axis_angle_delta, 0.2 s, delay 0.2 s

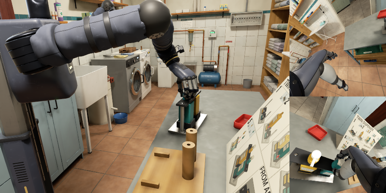R 569 -95 152, 1 0 -100, 57 -82 0, 25, tips 14 27 124, 22 67 125, 4 67 125, -13 62 121, -28 64 109. L 417 446 346, 0 0 -100, -100 0 0, 96, tips 15 12 123, 21 -106 124, 4 -106 125, -13 -107 122, -28 -104 102. Base. Camera 250 -839 425, 18 93 -32, 98 -21 -5

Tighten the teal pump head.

right position: 0.0 -0.1 -0.1; rotation: 0.01 0.01 -1.00 50.3; gripper: 1.0; thumb: 0.4 1.1 -0.3; index: -0.1 -0.7 -0.2; middle: 0.0 -0.3 -0.1; ring: 0.0 0.0 0.0; little: 0.0 0.1 0.0
left position: 0.1 0.0 0.0; rotation: -0.95 0.30 0.02 0.1
base: 0.0 0.0 0.0
